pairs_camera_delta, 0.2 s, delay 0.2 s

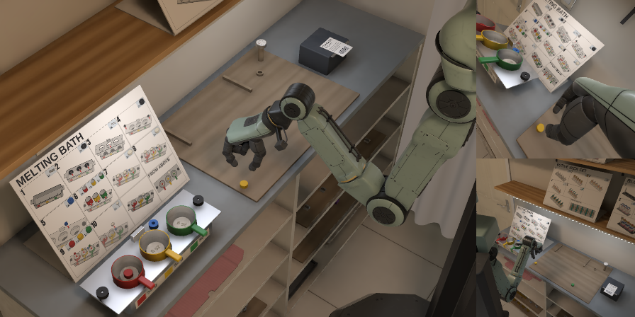R 14 13 1814, -1 69 72, -96 -21 20, 15, tips 20 32 148, 21 80 149, 8 53 88, -13 48 78. Base. Camera 1422, 0 -69 -72

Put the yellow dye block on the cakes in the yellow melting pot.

position x=+2 y=+0 z=+3 rotation rx=+0.3 ry=+0.2 rz=-0.1 grip=+3 thumb thumb_x=+0 thumb_y=-2 thumb_z=+0 index index_x=+0 index_y=+2 index_z=+0 middle middle_x=+0 middle_y=+0 middle_z=+2 ring ring_x=+0 ring_y=+0 ring_z=+1 | base forward=+0 left=+0 turn_left=+0.0
